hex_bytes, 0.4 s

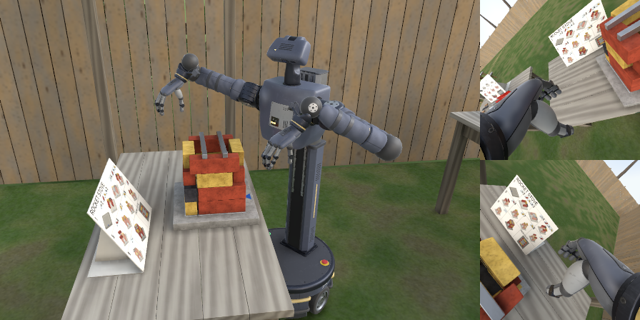R -295 528 1621, 0 100 0, -87 0 -50, 75, tips 15 2 124, 21 92 126, 4 92 126, -13 92 122, -27 90 109. L 136 591 1235, 0 100 0, 94 0 34, 75, tips 15 -2 125, 21 -92 125, 4 -92 125, -13 -92 122, -27 -93 108. Base. Camera 951, 0 43 90, 100 0 0

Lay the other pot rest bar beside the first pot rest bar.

8008008008008008003898008008008008008008008008008008008008008008005728BD9157FB7FF75A38B800800800800800800800800800800800800800800800800800800
